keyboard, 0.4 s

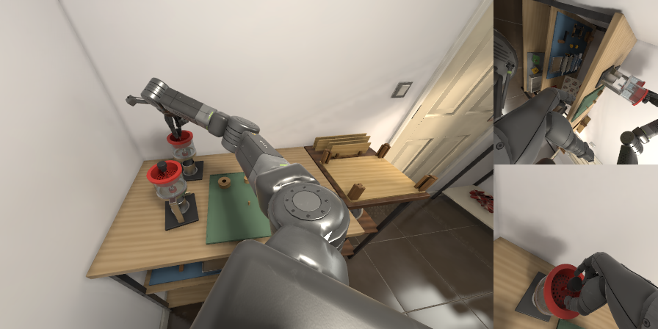R -305 366 650, 1 100 0, -5 0 100, 28, tips 14 17 124, 15 77 126, 6 44 73, -10 40 64, -21 39 58. L -259 530 -6, 45 -41 79, 8 -86 -50, 96, tips 15 12 123, 21 -106 124, 4 -106 125, -13 -107 122, -28 -104 102. Base. Head -63 41. Camera 1480, 0 65 76, 100 0 0

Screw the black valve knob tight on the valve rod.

R> d23 r42 w4 z4 thumb 0 -1 0 middle 0 0 1 ring 0 0 1
